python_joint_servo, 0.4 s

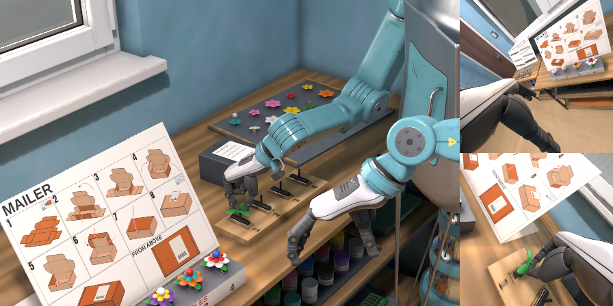R joints 23 6 -40 92 -19 -86 66, 484 -115 59, 1 -1 -100, 89 -46 1, 0, tips 15 38 125, 16 59 126, 7 45 64. L joints 39 98 -42 129 68 -47 37, 409 387 293, 0 0 -100, -99 12 0, 96, tips 15 12 123, 21 -106 124, 4 -106 125. Torso joints 332. Base. Camera 654 1257 971, -9 -87 -49, -99 13 -4
right.servo_j([0.407, 0.112, -0.705, 1.601, -0.329, -1.504, 1.157])
right.gripper.move(0.000)
right.move_thumb(0.015, 0.038, 0.125)
right.move_index(0.016, 0.059, 0.126)
right.move_middle(0.007, 0.045, 0.064)
left.servo_j([0.685, 1.713, -0.737, 2.248, 1.180, -0.825, 0.654])
left.gripper.move(0.096)
left.move_thumb(0.015, 0.012, 0.123)
left.move_index(0.021, -0.106, 0.124)
left.move_middle(0.004, -0.106, 0.125)
torso.move(0.332)
base.move(0.000, 0.000, 0.000)

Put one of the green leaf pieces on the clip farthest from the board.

right.servo_j([0.402, 0.109, -0.707, 1.572, -0.336, -1.475, 1.170])
right.move_thumb(0.015, 0.046, 0.122)
right.move_index(0.017, 0.051, 0.124)
right.move_middle(0.007, 0.044, 0.065)
